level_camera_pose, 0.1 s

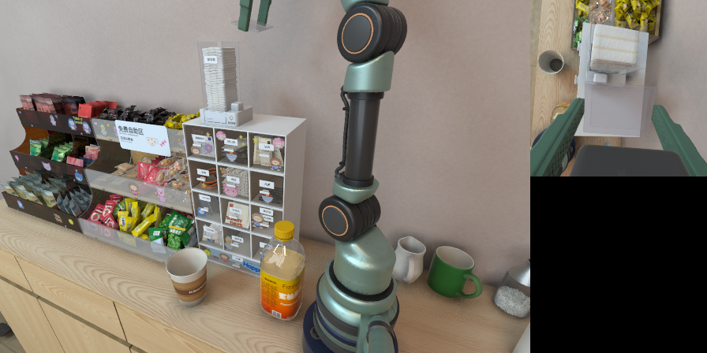R -21 -48 574, -21 94 27, 39 -17 91, 71. Camera 1389, 0 43 90, 100 0 0
R495488394479594527539483591071

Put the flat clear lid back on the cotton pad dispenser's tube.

R494487393479594527539482590069
